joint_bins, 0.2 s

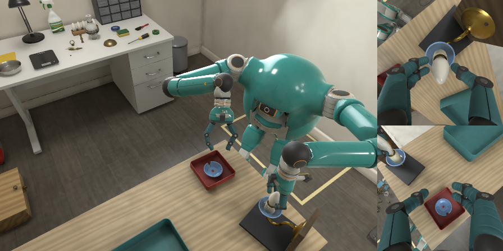R joints 98 55 -34 125 71 -96 140, 507 -59 232, 52 34 -79, 54 -84 0, 45, tips 0 -32 145, 12 31 147, -12 31 147. L joints 129 66 -85 89 -72 93 87, 554 193 187, 0 1 -100, 81 58 1, 42, tips 0 30 146, 12 -29 147, -12 -29 147. Torso joints 373. Base. Camera 1078 207 968, -57 -41 -71, -59 80 1

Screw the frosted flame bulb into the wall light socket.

128 128 128 128 128 128 128 91 128 128 128 128 128 128 128 128 128 129 128 127 128 129 128 151 85 128 128 128 128 128 128 128 128 128 128 128 128 128
